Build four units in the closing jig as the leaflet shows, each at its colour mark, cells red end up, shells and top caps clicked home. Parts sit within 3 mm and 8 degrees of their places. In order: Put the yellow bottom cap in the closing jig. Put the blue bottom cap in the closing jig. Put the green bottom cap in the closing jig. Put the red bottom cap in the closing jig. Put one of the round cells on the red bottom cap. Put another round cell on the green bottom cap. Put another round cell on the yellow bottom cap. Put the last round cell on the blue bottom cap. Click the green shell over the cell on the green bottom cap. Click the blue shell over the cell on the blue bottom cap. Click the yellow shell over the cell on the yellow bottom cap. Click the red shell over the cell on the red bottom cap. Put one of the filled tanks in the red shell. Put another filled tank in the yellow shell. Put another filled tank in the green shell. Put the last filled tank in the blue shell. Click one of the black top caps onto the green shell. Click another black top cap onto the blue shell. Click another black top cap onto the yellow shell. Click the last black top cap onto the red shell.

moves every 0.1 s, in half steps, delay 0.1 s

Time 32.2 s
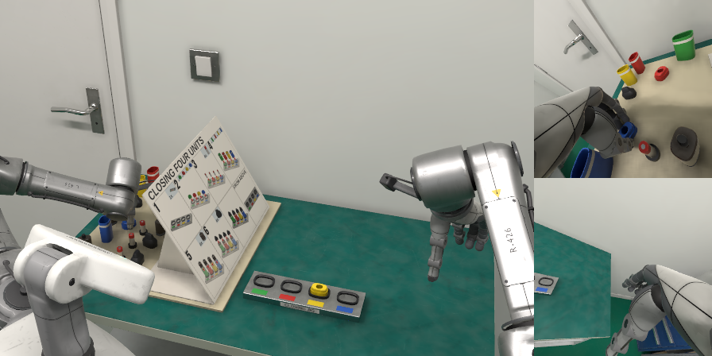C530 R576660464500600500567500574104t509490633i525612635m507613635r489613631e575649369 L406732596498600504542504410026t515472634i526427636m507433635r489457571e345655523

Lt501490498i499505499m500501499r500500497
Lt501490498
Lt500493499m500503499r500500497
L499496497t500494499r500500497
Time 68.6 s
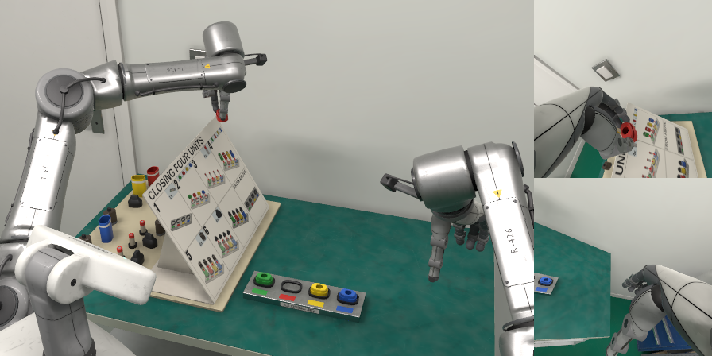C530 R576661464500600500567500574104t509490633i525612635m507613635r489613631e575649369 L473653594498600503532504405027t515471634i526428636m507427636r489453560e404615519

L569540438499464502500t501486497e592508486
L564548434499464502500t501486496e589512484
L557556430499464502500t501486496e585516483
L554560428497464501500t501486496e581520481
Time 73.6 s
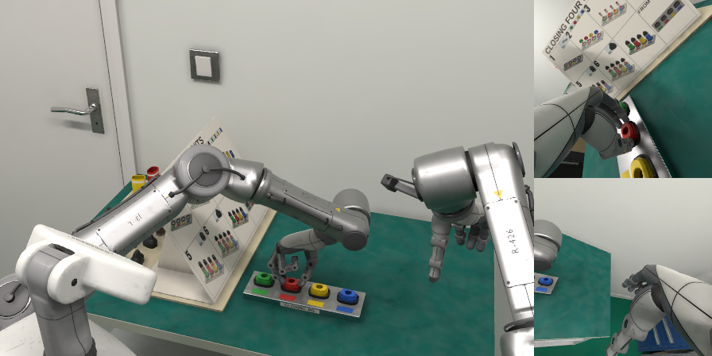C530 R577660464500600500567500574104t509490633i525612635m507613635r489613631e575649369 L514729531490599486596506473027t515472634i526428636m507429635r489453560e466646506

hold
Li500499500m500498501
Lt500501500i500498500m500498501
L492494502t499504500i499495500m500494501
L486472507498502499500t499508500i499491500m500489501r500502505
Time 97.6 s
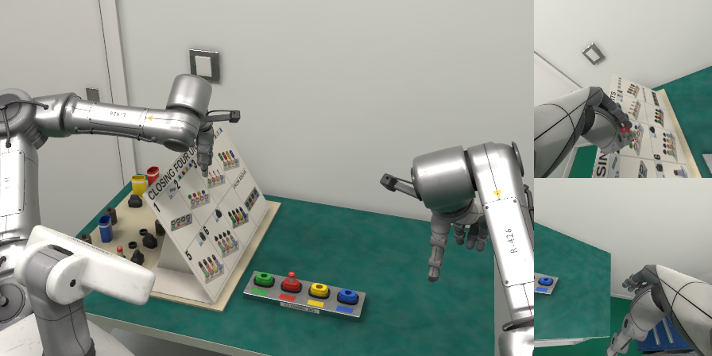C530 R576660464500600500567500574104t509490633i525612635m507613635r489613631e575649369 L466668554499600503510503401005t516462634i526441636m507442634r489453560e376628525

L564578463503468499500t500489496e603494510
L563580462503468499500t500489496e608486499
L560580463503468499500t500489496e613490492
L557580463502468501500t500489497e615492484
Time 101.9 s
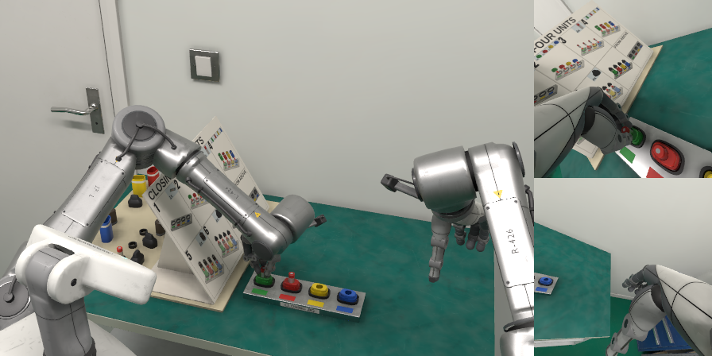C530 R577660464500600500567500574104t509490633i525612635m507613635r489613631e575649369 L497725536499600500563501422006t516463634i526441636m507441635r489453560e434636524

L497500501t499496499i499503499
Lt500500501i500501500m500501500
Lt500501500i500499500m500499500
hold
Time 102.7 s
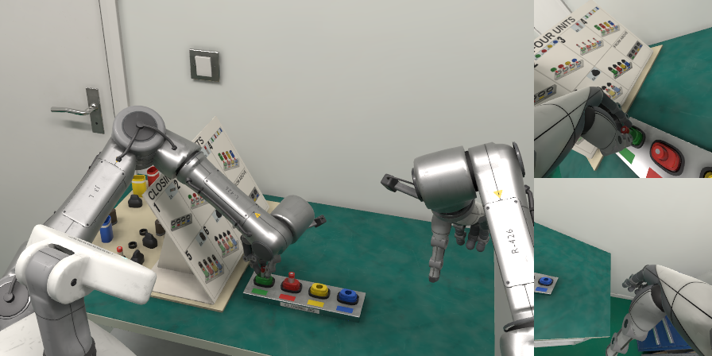C530 R577661464500600500567500574104t509490633i525612635m507613635r489613631e575649369 L497725536499600500563501422010t516465634i526439636m507440635r489453560e434636525

L487436506498504499500t499509500i499489499m500489500
L474422514498510499500t499505500r500501506e457460493
L461412523500516500500t500501500i500497500r500501506
L455410528500520500500t500498500m500499500r500501505
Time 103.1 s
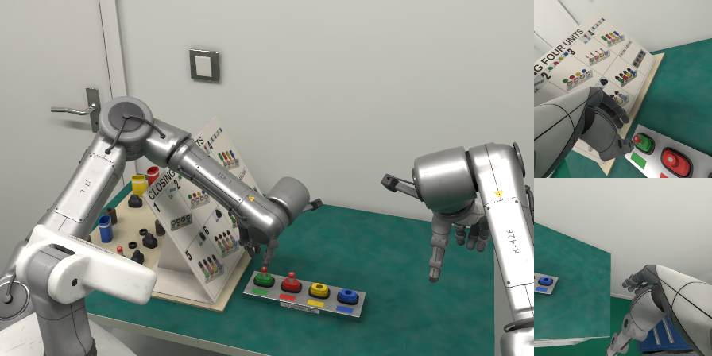C530 R577661464500600500567500574104t509490633i525612635m507613635r489613631e575649369 L494713537499600499560500420030t515474634i525427635m507428635r489455565e427629524

L452410531500522500500r500501504
L449412531500524500500i500501500
L446414532502528501500
L445416533502528501500e413484494
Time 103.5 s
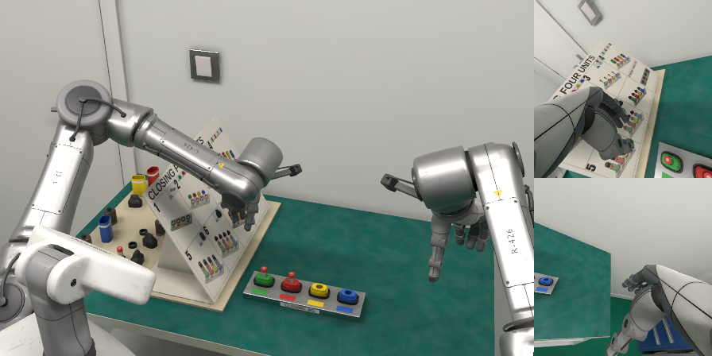C530 R577660464500600500567500574104t509490633i525612635m507613635r489613631e575649369 L484694544499600499545500411029t515472634i525426635m507427635r489456571e409622524

L442418534500530500500e414490492
L439420535500530500500e412498493
L437424535500532500500
L432428535500532500500
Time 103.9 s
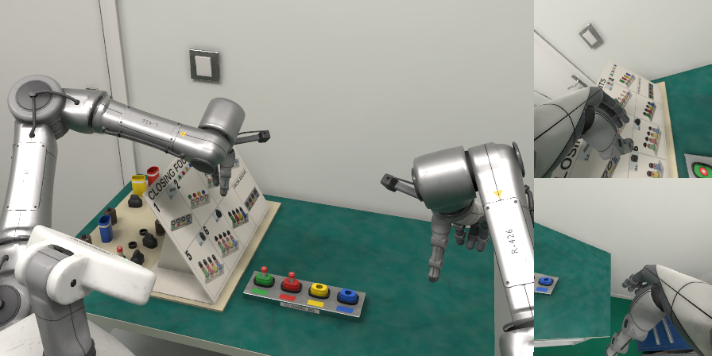C530 R576660464500600500567500574104t509490633i525612635m507613635r489613631e575649369 L472676552499600500524500403029t515472634i525427635m507427635r489456571e388620522

L426434537500532500500
L421442537500534500500
L414456537500534500500
L405472536500534500500e409540482
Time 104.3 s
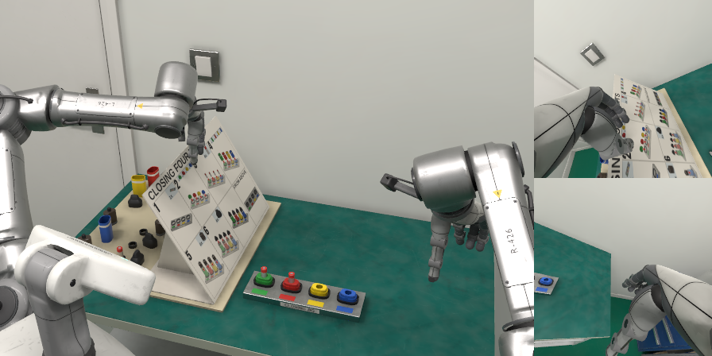C530 R576660464500600500567500574104t509490633i525612635m507613635r489613631e575649369 L456661560499600499498499400029t515472634i525427635m507427635r489456571e368624520

L405498529501534498500e409548479
L407528518501534498500e410560477
L415554509500534500500
L429570499500532500500
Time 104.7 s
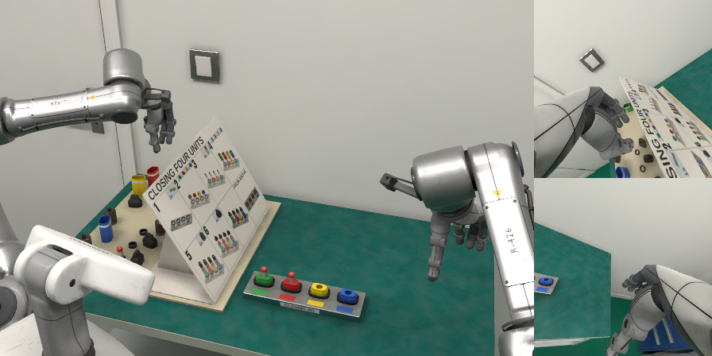C530 R576660464500600500567500574104t509490633i525612635m507613635r489613631e575649369 L436661567500600500472500404029t515472634i525427635m507427635r489456571e346636515

L439582491500532500500
L448588485500530500500
L454590482500530500500
L458592480500530500500
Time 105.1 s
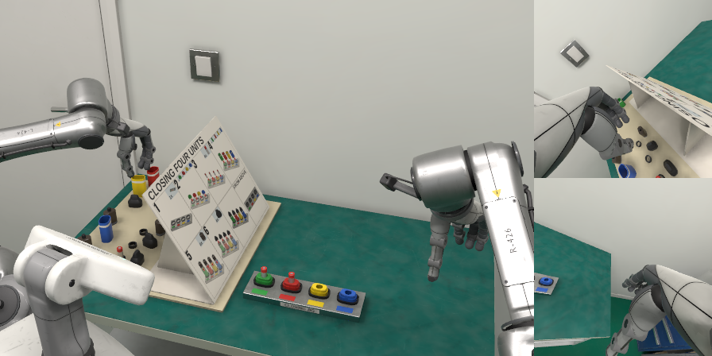C530 R576660464500600500567500574104t509490633i525612635m507613635r489613631e575649369 L422679566500600500450500414029t515472634i525427635m507427635r489456571e330650508

L461594479498526499500
L464594479498524499500e464540464
L466592478500524500500
L471586479500522500500
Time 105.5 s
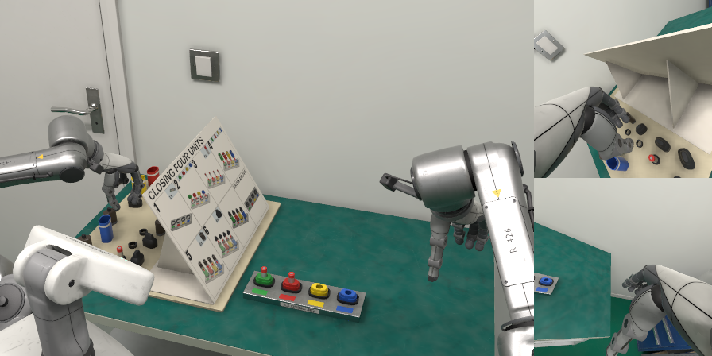C530 R576660464500600500567500574104t509490633i525612635m507613635r489613631e575649369 L413700562500600500433500426029t515472634i525427635m507427635r489456571e320660499

L476572482498516499500
L486552489498510499500
L493532493500506500500
L496514495
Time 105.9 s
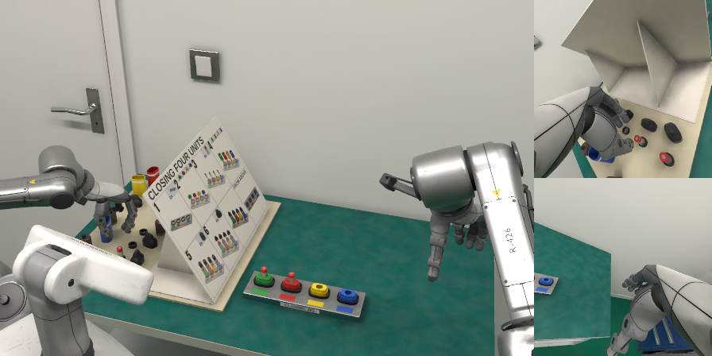C530 R576660464500600500567500574104t509490633i525612635m507613635r489613631e575649369 L408716559500600500424500435029t515472634i525427635m507427635r489456571e316663493

L498504496
hold
hold
hold
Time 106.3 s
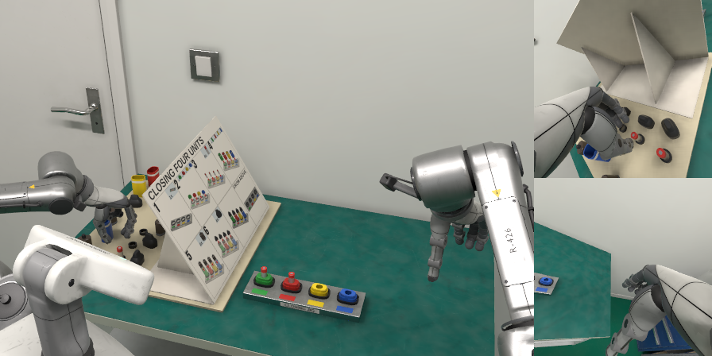C530 R576660464500600500567500574104t509490633i525612635m507613635r489613631e575649369 L408719559500600500423500436029t515472634i525427635m507427635r489456571e315664493

hold
hold
L502496497e505506508
Le505506508
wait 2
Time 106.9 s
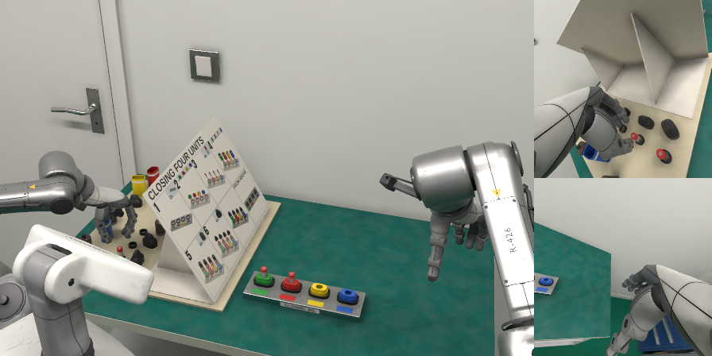C530 R576660464500600500567500574104t509490633i525612635m507613635r489613631e575649369 L408718559500600500423500436029t515472634i525427635m507427635r489456571e315665493

L501520498
L501544498
L501544498
L499534497501500498500e507486507
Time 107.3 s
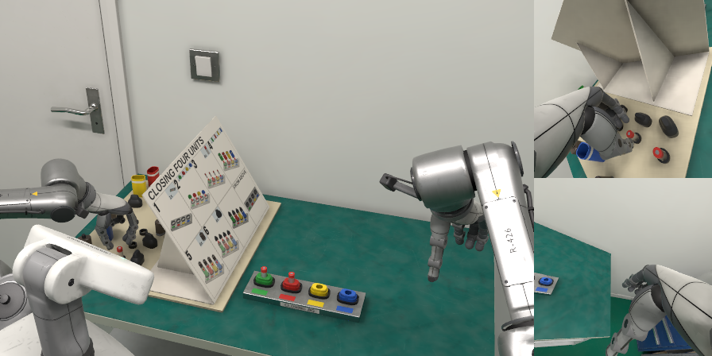C530 R576660464500600500567500574104t509490633i525612635m507613635r489613631e575649369 L408725559499600500423499436029t515472634i525427635m507427635r489456571e316664494

L498518499e503484502
hold
hold
hold
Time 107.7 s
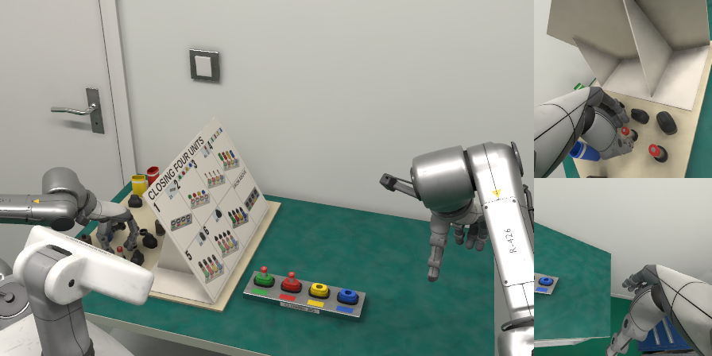C530 R576660464500600500567500574104t509490633i525612635m507613635r489613631e575649369 L408728559500600500423500436029t515472634i525427635m507427635r489456571e316662494

L499498497t500499500i500501500m500502500
L499500497500502500500t501496500i500505500m500505500
hold
Lt501496500i500505500m500505500
Lt500497500i500505500m500505500
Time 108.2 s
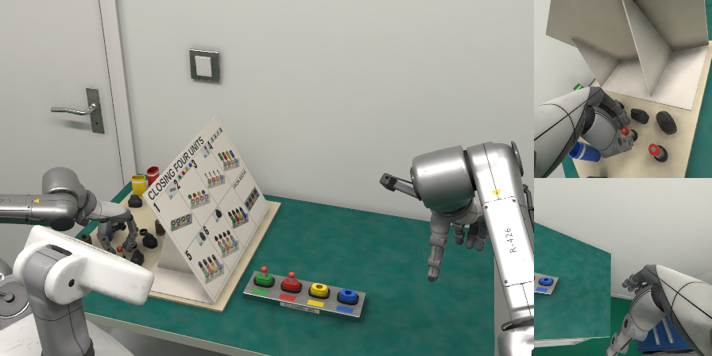C530 R576660464500600500567500574104t509490633i525612635m507613635r489613631e575649369 L408728559500600500422500437021t515468634i525432635m507432635r489456571e316662494

Lt500497500i500505500m500505500
Lt500497501i500505500m500505500
Lt500497501i500505500m500505500
Lt501496500i500505500m500505500
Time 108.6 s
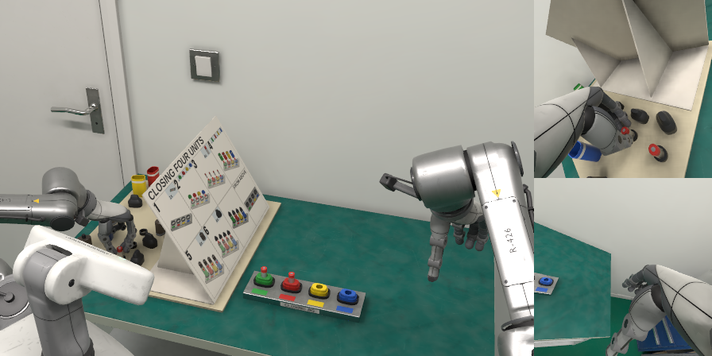C530 R576660464500600500567500574104t509490633i525612635m507613635r489613631e575649369 L408728559500600500422500437011t516465634i525438636m507438635r489456571e316662494

Lt501494500i500506500m500505500
L499496497t500497499i500501499m500501499
L499488497t501492498i499503499m499503498r500500499
L501474498t501487496i499504498m499505497r500500497
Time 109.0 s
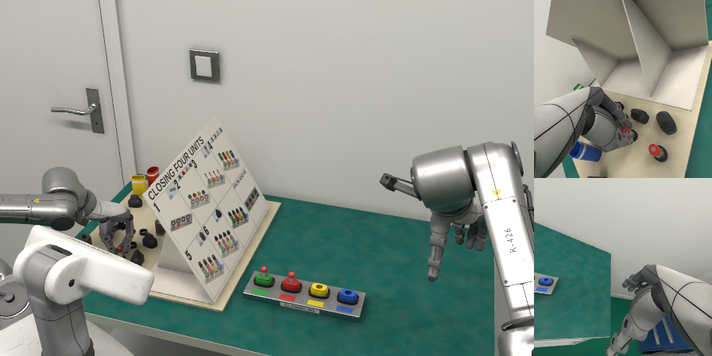C530 R576660464500600500567500574104t509490633i525612635m507613635r489613631e575649369 L408728559500600500422500437007t516464635i526440636m507440636r489456571e316662494

L506458502t501485495i499507497m499507497
L511444505t501487496r500500497
L520424510t501487496i498508497m500507497r500500497
L526408512t501487496i497509497r500500497
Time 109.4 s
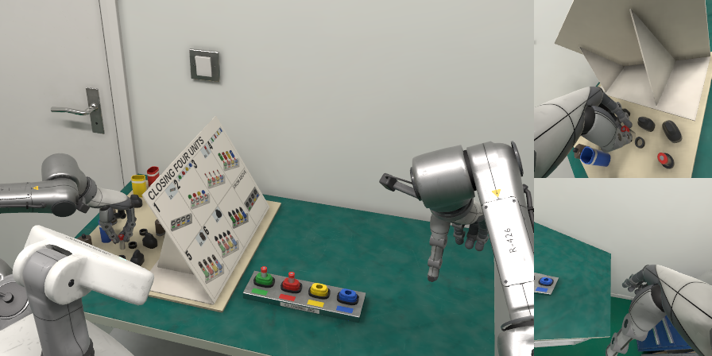C530 R576660464500600500567500574104t509490633i525612635m507613635r489613631e575649369 L410718560500600500423500437004t517461634i527440635m506442635r489456568e317661494

L527398513499502502500t501487496r500500497e523484531
L529394514t501487496m500505498r500499497e528484537
L530394512500504500500t501487496r500499497
L534394510t501487496r500499497
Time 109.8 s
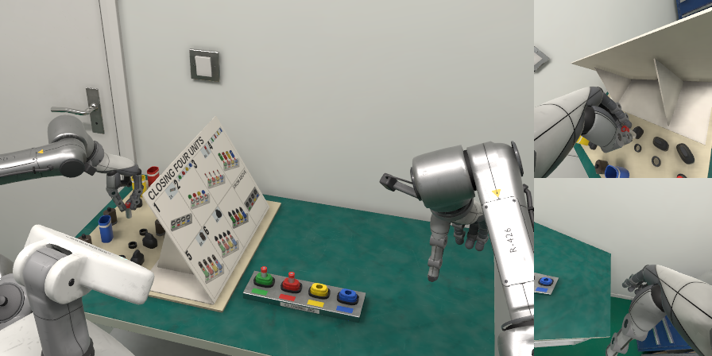C530 R576660464500600500567500574104t509490633i525612635m507613635r489613631e575649369 L416696564500600500422500438004t517461634i526440636m507442635r489456564e321658500

L537394510500504500500t501487496
L539396506500504500500t501487496r500499498
L544400502502504501500t500487496
L549404498502504501500t500487496r500499499
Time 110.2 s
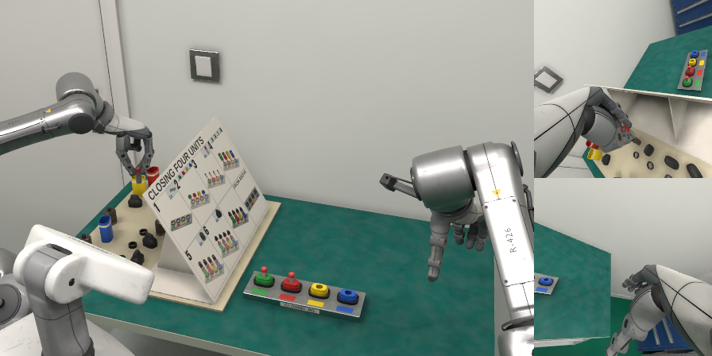C530 R576660464500600500567500574104t509490633i525612635m507613635r489613631e575649369 L425674566500600500420500440004t517461634i526440636m507442635r489454561e330650507

L557410489t500487496
L568422480500502500500t500487496
L581442467t500487496
L589468455501500498500t500487496e556456517
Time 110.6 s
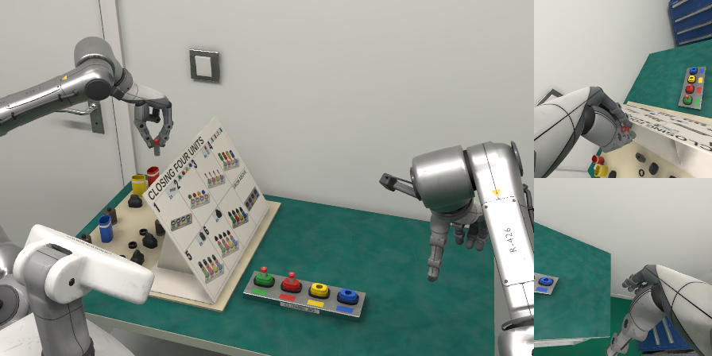C530 R576660464500600500567500574104t509490633i525612635m507613635r489613631e575649369 L439655563500600500419500442004t517461634i526440636m507442635r489454560e341639514

L592494450502498497500t500487496e552460512
L590514449502496497500t500487496
L587532451502496497500t500487496
L584546455502496497500t500487496
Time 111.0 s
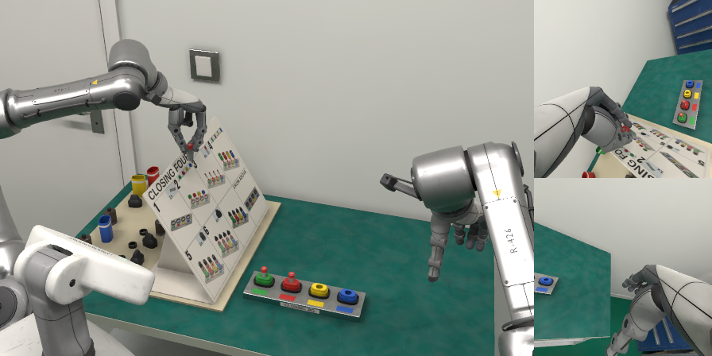C530 R576660464500600500567500574104t509490633i525612635m507613635r489613631e575649369 L459656553501600501420501440004t517461634i526440636m507442635r489454560e353631517

L585554457502494497500t500487496
L584558459502494497500t500487496e563482520
L582562462501494496500t500487496e566484519
L577562466501492496500t500487496
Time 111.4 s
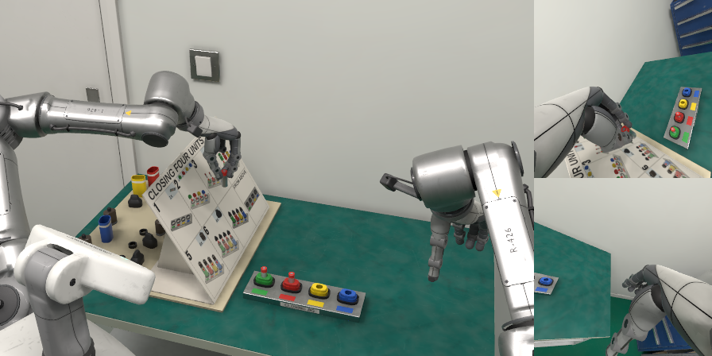C530 R576660464500600500567500574104t509490633i525612635m507613635r489613631e575649369 L478667544502600503422503437004t517461634i526440636m507442635r489454560e365627521

L576566468502492497500t500487496
L577568469502492497500t500487496
L577570469502492497500t500487496
L576572471502492497500t500487496e593510518
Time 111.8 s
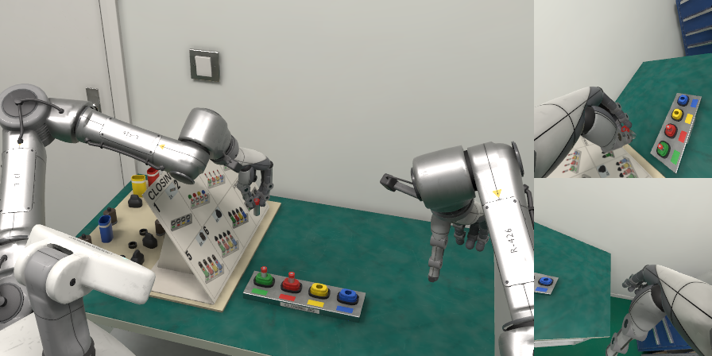C530 R576660464500600500567500574104t509490633i525612635m507613635r489613631e575649369 L495682537503600504427505432004t517461634i526440636m507442635r489454560e382626525

L576572471502492497500t499488496e597516516
L575572472502492497500t499488496e598524514
L572574473502494497500t499488496e598530511
L570572476502494497500t499487496
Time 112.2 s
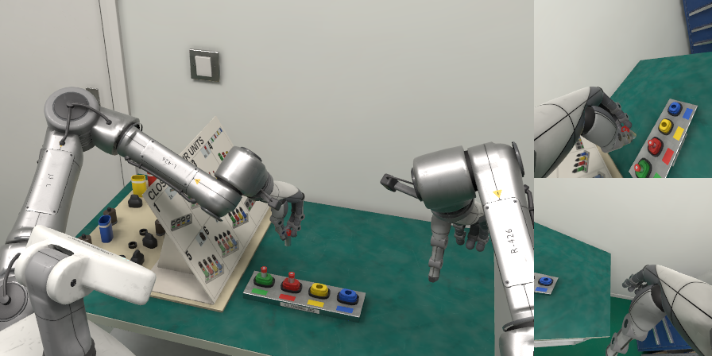C530 R577660464500600500567500574104t509490633i525612635m507613635r489613631e575649369 L512698531504600505431507428004t517461634i526440636m507442635r489454560e403628528

L566570479502494497500t499487496
L559568479502496497500t499487496
L540554486t499487496
L522540493t499487496
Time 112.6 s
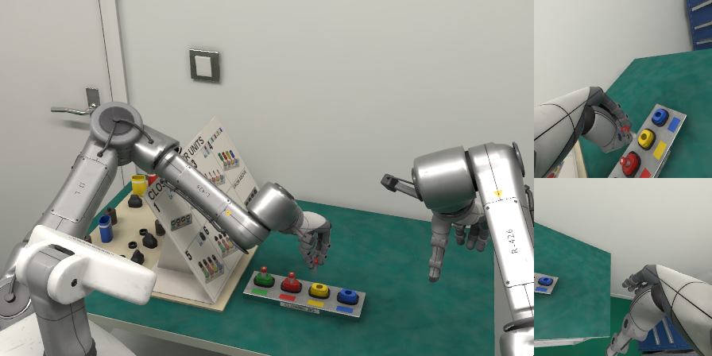C530 R577661464500600500567500574104t509490633i525612635m507613635r489613631e575649369 L527713526505600507433508426004t517461634i526440636m507442635r489454560e423636529

L508522498t499487496
L503510499t499487496e512508500
L498504499499500497500t499488496e506502499
L498500499t499488496e504506501
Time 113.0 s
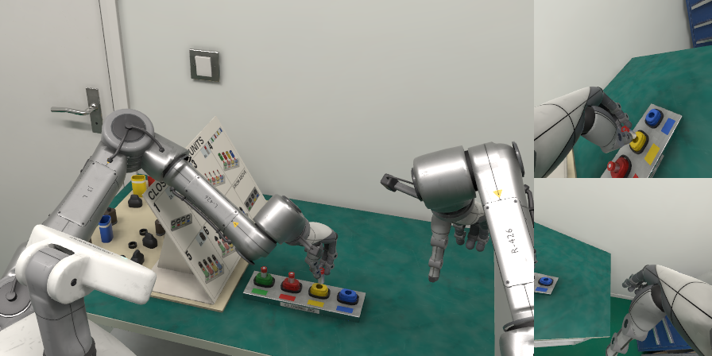C530 R576660464500600500567500574104t509490633i525612635m507613635r489613631e575649369 L529718525505600507434509426004t517461634i526440636m507442635r489454560e428640529

Lt499488496i498510496
Lt499487496
Lt499487496
Lt499487496
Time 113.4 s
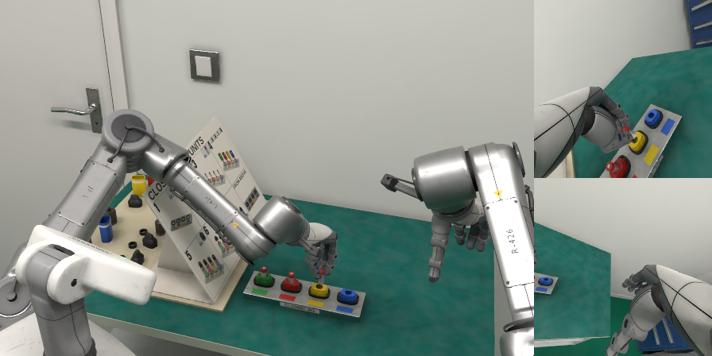C530 R577660464500600500567500574104t509490633i525612635m507613635r489613631e575649369 L529718525506600507434509426004t517462634i526441635m507442635r489454560e428640529

Lt499487496
Lt499487496
L494500501t499487496
Lt499487496
Lt499487496
Lt499487496
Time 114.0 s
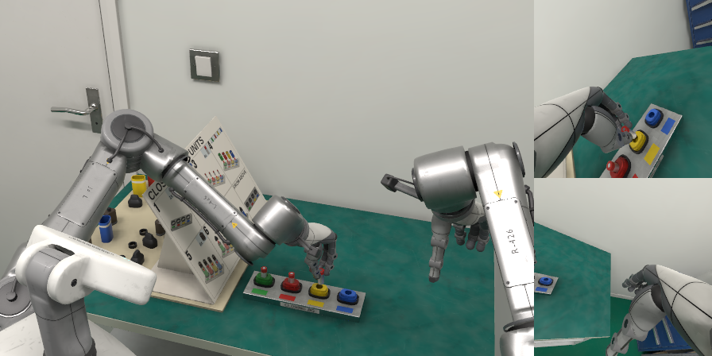C530 R577660464500600500567500574104t509490633i525612635m507613635r489613631e575649369 L529718525506600507434509426004t517462634i526441635m507442635r489454560e427640530

Lt499487496
Lt499487496
L496502502498498503500t499487496
L497506505495498508500t499487496
L497508505495500508500t498487496
L498506503t498487496
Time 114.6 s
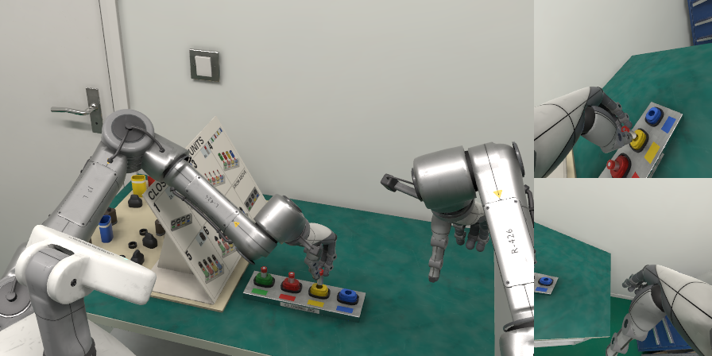C530 R577660464500600500567500574104t509490633i525612635m507613635r489613631e575649369 L529719526503600504434505425004t517462634i526441635m507442635r489454560e428640529

L497508501499500502500t498487496
L497512498t498487496
L497514498t498487496
L497516501t498487496
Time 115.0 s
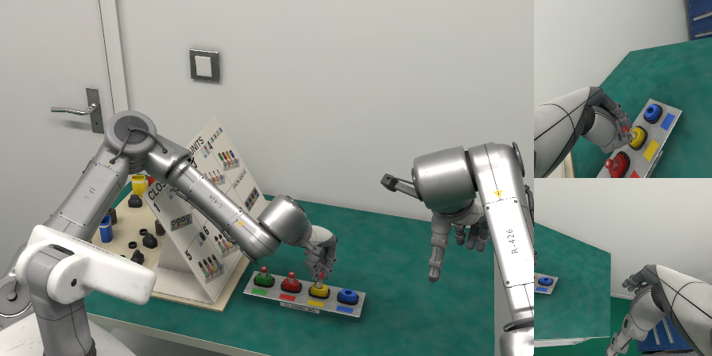C530 R577660464500600500567500574104t509490633i525612635m507613635r489613631e575649369 L529721526501600503434503425004t517462634i526441635m507442635r489454560e429641529

L497512501t498487496m500504498
L497508501t498487496
L498504499t498487496
L498502499t498487496
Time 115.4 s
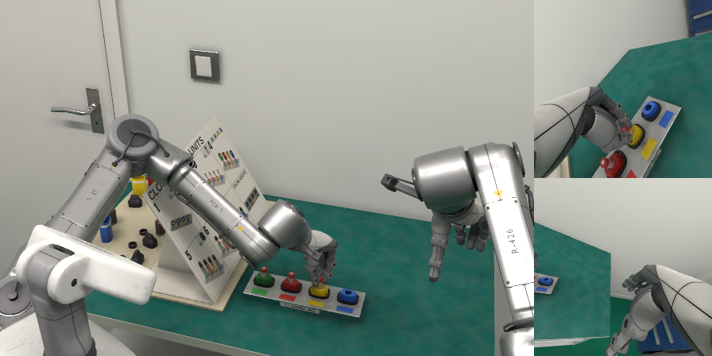C530 R577661464500600500567500574104t509490633i525612635m507613635r489613631e575649369 L529724526501600503434503425004t517462634i526441635m507442635r489454560e429643530

Lt498487496
Lt498487496
Lt498487496
Lt498487496
Lt498487496
Lt499494498i498505498m500502499
L496500499t500500501i500501500m500501500
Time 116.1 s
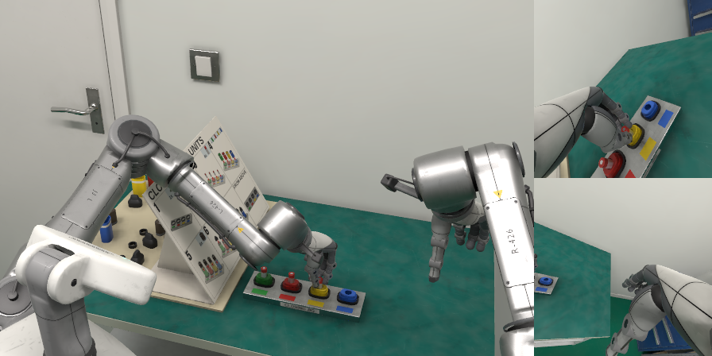C530 R577660464500600500567500574104t509490633i525612635m507613635r489613631e575649369 L529725526501600503434503425004t517462634i526441635m507442635r489454560e430644530

Lt500501500i500499500m500499500
hold
L498500499t500500499i500499500m500498500
Lt500501500i500499500m500498500
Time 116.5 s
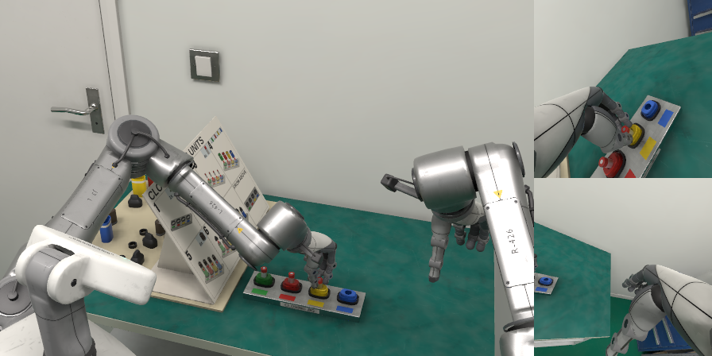C530 R577660464500600500567500574104t509490633i525612635m507613635r489613631e575649369 L528725526501600503434503425008t516463635i527439636m507441635r489454560e429644530

L491490503500502500500t499505500i500495500m500494500r500500501
L476470511500504500500t499508500i500490499m500488500r500502505e473480501
L460452522498506499500i499491499m500490500r500501506e450470503
L444438531498508499500t500502500i499495500m500495500r500501506e430468505
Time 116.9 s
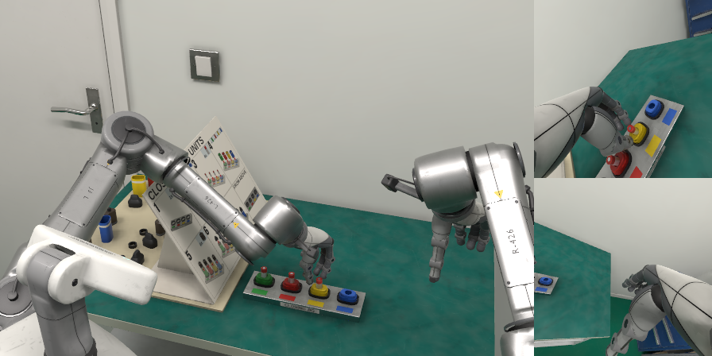C530 R577661464500600500567500574104t509490633i525612635m507613635r489613631e575649369 L526721528501600503432503427021t515469635i527432635m507432635r489455563e427642530

L434432536500510500500r500501506e417468503
L430428538500510500500i500501500r500501505e412468500
L428428537499512502500
L427428536499514502500
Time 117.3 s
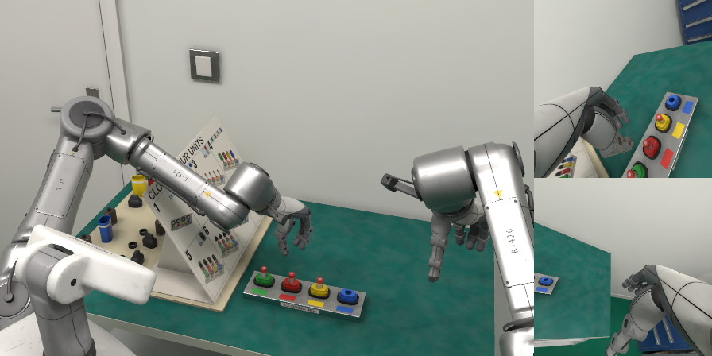C530 R576660464500600500567500574104t509490633i525612635m507613635r489613631e575649369 L512707536502600503427503432025t515470635i526429635m507429635r489456570e408634531

L427428536499514502500
L426430533499514502500
L426432533499514502500
L424432532499516502500e423490479
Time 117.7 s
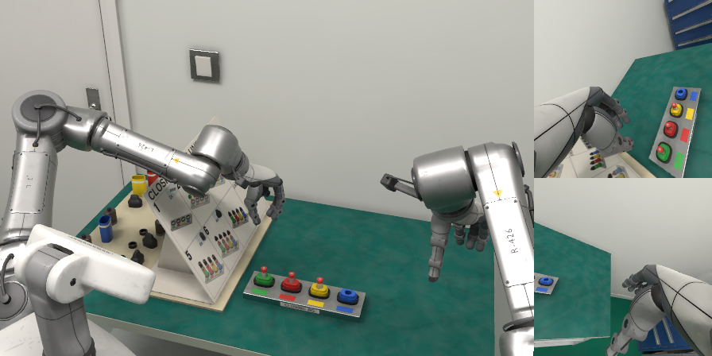C530 R576660464500600500567500574104t509490633i525612635m507613635r489613631e575649369 L496691544501600502420502440024t515470635i526430635m507429635r489456571e387630529

L423432531499516502500e427494476
L421430530499516502500e430502479
L419432529499516502500e437506480
L418434528501516503500e444506480
